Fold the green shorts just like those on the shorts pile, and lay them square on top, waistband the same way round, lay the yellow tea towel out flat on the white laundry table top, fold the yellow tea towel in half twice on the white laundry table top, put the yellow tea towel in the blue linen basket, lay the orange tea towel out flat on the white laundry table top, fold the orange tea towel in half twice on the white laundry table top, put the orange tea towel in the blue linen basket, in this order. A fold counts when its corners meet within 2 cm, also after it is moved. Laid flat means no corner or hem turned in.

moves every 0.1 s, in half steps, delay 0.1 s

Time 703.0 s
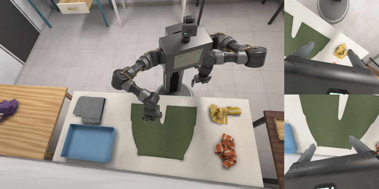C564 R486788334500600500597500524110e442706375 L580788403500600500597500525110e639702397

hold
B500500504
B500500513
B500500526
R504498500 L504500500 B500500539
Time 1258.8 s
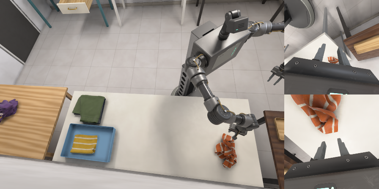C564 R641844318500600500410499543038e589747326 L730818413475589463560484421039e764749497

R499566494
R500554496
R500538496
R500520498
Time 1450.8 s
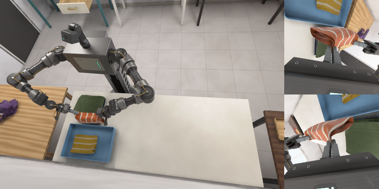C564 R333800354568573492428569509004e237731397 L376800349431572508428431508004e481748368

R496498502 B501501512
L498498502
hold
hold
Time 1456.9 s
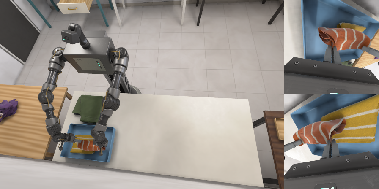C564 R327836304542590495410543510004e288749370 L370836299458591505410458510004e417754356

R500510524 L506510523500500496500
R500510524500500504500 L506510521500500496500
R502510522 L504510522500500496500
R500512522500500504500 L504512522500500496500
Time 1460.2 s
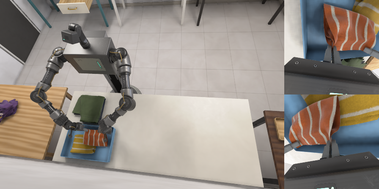C564 R331851330534594496407535511004e274751373 L373851326466594504407466511004e443764357

R499520510500500504500 L503518510500500496500
R499522510 L505520508
R499522508500500504500 L503520506
R499522506 L503522506
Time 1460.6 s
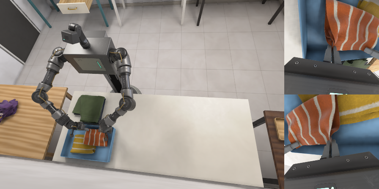C564 R331856332533594497406533511004e275753374 L374856327467594504406467511004e442766358

R498522504500500504500 L502522504500500496500
R498522504 L502522502
R498518502 L502516502498498496500
R498512502500500504500 L502512502
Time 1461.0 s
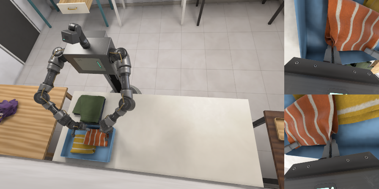C564 R331860333531595497406532511004e276756373 L374860328468595504406468511004e441768358

R498508502 L502508502500500496500
hold
L502500500500500498500
L504498498
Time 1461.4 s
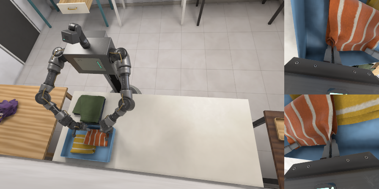C564 R331862333530595497405530511004e277757373 L373862328469595504406469511004e440769359

hold
L504500500
R498502502 L502502500
R498506502498502500500 L502504498
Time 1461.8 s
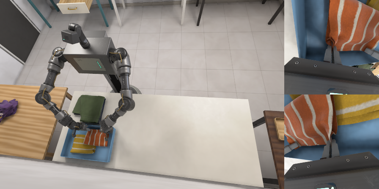C564 R331862333530595497405531511004e277757373 L373862328469595504406469511004e440769359

R500508500 L502506498
R500508500 L502508498
R498506500 L504510500
R498506500 L504508500
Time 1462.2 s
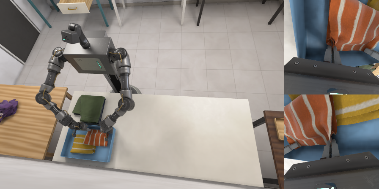C564 R331863333531595496406531511004e277759374 L373863328469595504406469511004e439770359

R500500500500500500500 L502500500500500500500
L502500500500500498500
hold
hold
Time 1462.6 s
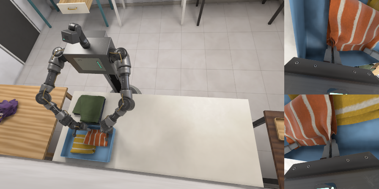C564 R331864333531595496406532511004e277759374 L373863328469595504406468511004e439770359

hold
hold
R498494498 L504496498
R498486496 L504488496
R497476494 L503480494
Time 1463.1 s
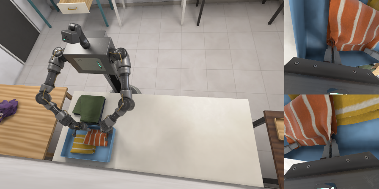C564 R331863333531595496406532511004e276758374 L373862328469595504406469511004e440769359

R497470492 L501472494
R497468490502500500500 L501468492498500500500
R497468488 L501468490
R497470486 L501468486500500502500
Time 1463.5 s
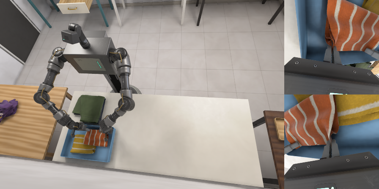C564 R331857331532595496406532511004e276754373 L373857326468595503406468511004e441766358

R497472486500500500500 L500470484
R496472482500500498500 L500470482500500502500
R494472480500500498500 L498470480500500502500
R496474478500500498500 L498470478500500502500
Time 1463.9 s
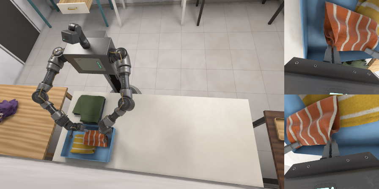C564 R331851328533594496406533511004e276750373 L373851323467594504406466511004e440763357

R496476478500500498500 L498474478500500502500
R496476476500500498500 L500474476
R496476476500500498500 L498474476500500502500
R496476478500500498500 L498474476498500502500
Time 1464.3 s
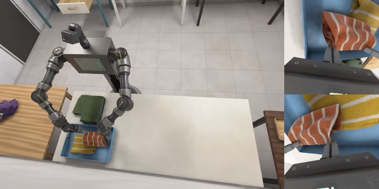C564 R330846323535593496407536511004e277748372 L373846318465594504407465511004e438759356

R496476478500500498500 L498474478498500502500
R498476478500500498500 L498474478500500502500
R498476476500500498500 L498476476500500502500
R498476476498500498500 L498476476500500502500
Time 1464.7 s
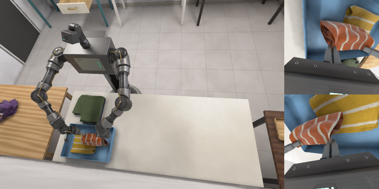C564 R329841318537593496408537511004e278746372 L372841314463593504408463511004e435756355

R496476476 L500476476
R496476476500500498500 L498476476500500502500
R496478476500500498500 L498478476
R498480476500500498500 L498480476500500502500
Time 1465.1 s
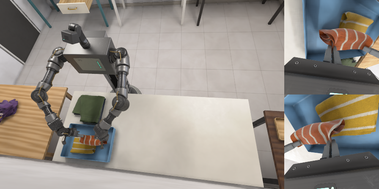C564 R329836313539592496409539511004e281744371 L371836308461592504409461511004e431753355

R498480476500500498500 L497480474500500502500
R497480474500500498500 L497478474498500502500
R495480474500500498500 L497480474500498502500
R497482472500500498500 L497484474500498502500
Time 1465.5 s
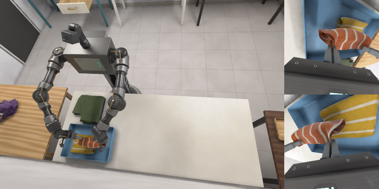C564 R328832309541591496409541511004e284744370 L371832304460591505409459511004e426751355

R497482472 L497484472500500502500
R495486472500500498500 L497484470
R495486470 L497484468
R495494470 L497492470498498502500
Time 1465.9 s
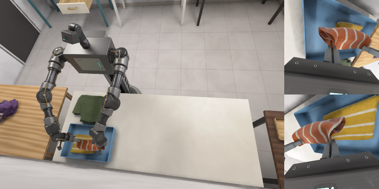C564 R327829302542591496410542511004e293746369 L370829297458591505410458510004e411751357

R497502472 L497502472
R500514480 L500516478500500500500
R501524486 L501526486
R499532494 L499532494e502524502
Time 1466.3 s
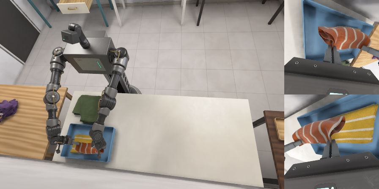C564 R327830297542591496410542511004e302754370 L370830292458591505410457510004e407756358

R498532500498500502500 L498532500500500498500e506518501
R498526502 L500526502
R500518502 L500520502
L502510500
